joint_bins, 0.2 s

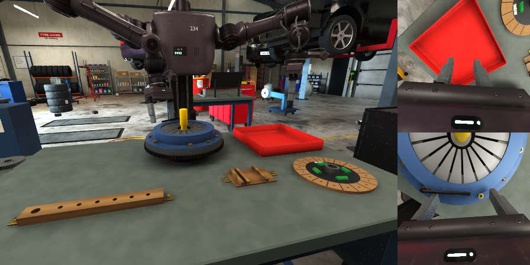R joints 108 42 -127 142 -60 -24 -43, 321 -134 966, 23 8 -97, 68 -72 10, 96. L joints 127 66 -131 110 -79 11 1, 433 348 1044, 0 0 -100, 77 -64 0, 37. Torso joints 806. Base. Camera 1073 -164 1135, -93 21 -29, 23 97 -1

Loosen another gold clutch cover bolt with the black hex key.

128 127 129 127 128 128 128 222 128 128 128 128 128 128 128 85 128 128 128 128
